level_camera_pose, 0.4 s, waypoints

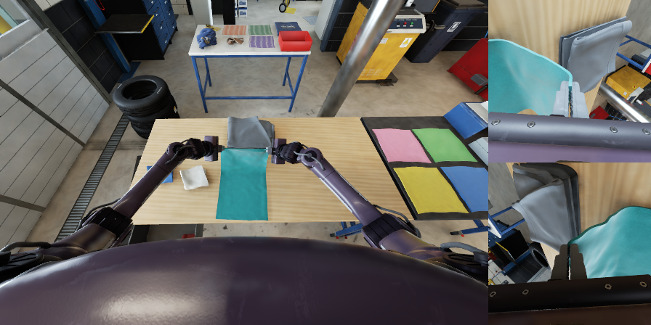R 123 666 487, -32 73 61, -4 63 -77, 2. L -111 667 500, 37 73 57, 3 -63 78, 3. Base. Head 0 58. Camera 1638, 0 85 53, 100 0 0
R531666372468573561496563423002 L472667375537573557503437578003 B500500500 E500500

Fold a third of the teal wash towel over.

R531680378468575558497560420000 L473680381537575554504440580000
